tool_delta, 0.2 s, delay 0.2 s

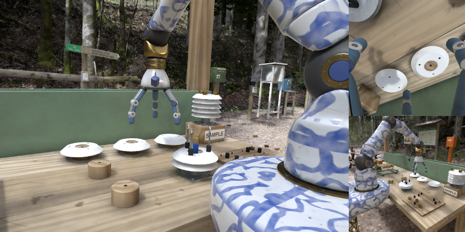R -56 132 772, 1 100 -1, -89 1 45, 138, tips 0 -77 147, 67 38 146, -66 38 147. Camera 266, 1 16 99, 100 -4 0

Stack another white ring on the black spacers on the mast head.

R489567551498500522501t500500500i500500500m500500500
